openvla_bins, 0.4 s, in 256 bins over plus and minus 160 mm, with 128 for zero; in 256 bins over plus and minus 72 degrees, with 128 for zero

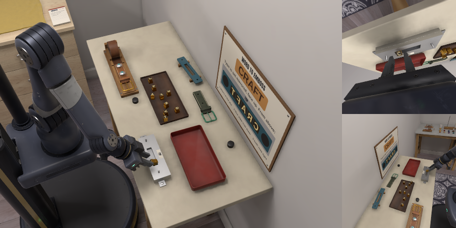R -82 162 1221, 56 35 75, -35 -73 59, 28. Base. Camera 1117, 0 -62 -78

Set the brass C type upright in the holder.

132 130 134 128 128 128 64 128 128 128
